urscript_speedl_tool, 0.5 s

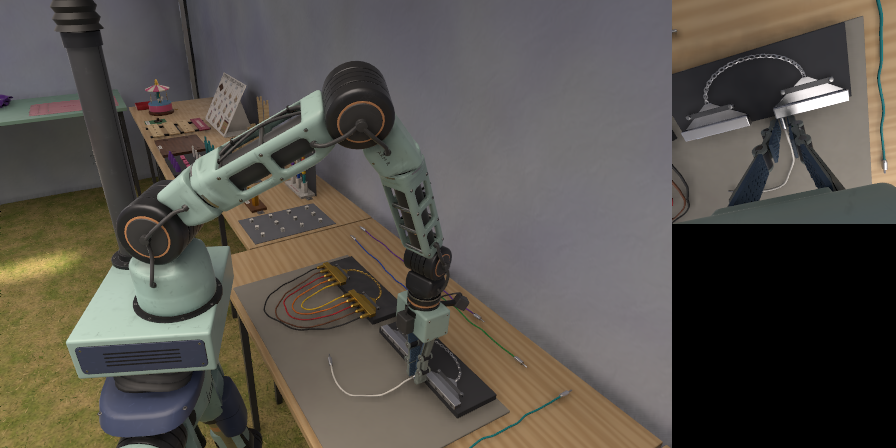R 163 749 738, 0 100 0, 47 0 -88, 15. Base. Camera 791, -1 47 88, 100 1 0

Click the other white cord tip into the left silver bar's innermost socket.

speedl(in_tool([-0.001, -0.002, -0.023, 0.00, 0.00, -0.01]), a=5)
rq_move(232)
set_base([0.000, 0.000, 0.000])
